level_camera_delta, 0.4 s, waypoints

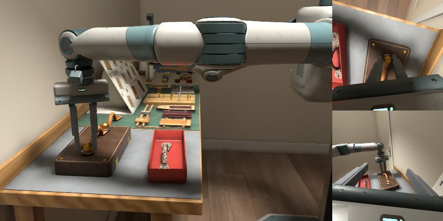R -122 115 1198, -35 7 -93, -90 26 36, 128. L -209 332 790, 0 100 1, -96 0 -29, 31. Base. Camera 398, 0 29 96, 100 0 0

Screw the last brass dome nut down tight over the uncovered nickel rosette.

R500500500 L500500500499375499500 B500500500
